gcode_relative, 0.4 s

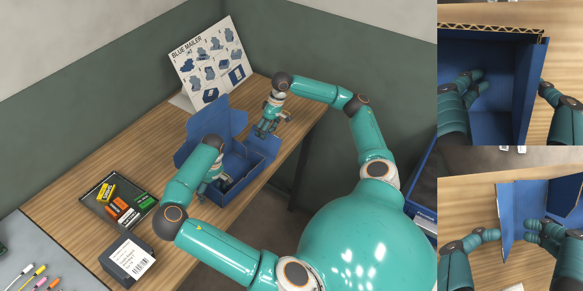R 535 -237 63, 0 22 -98, -6 97 22, 33, tips 0 -23 125, 12 28 131, -12 28 131. L 512 84 21, 0 4 -100, -4 100 4, 80, tips 0 49 145, 12 -53 146, -12 -43 146. Base. Camera -53 616 1053, 49 -49 -72, -71 -70 0

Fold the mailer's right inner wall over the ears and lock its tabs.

T1 G91 G1 X0.0 Y2.4 Z17.1 A0.0 B0.0 C0.0 S33.2
T1 M100 (thumb) 0.0 -3.2 3.5
T2 G91 G1 X0.0 Y0.0 Z0.0 A0.0 B0.0 C0.0 S82.7
T2 M100 (index) 0.0 3.2 -0.1
T2 M100 (middle) 0.0 -3.7 -0.2
